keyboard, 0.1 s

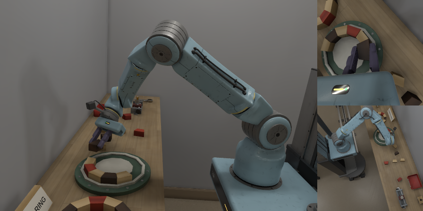R -189 380 769, -38 66 -65, -87 -1 49, 27. Camera 1315, 2 29 96, 100 -8 0

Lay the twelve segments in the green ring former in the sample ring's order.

> f2 x9
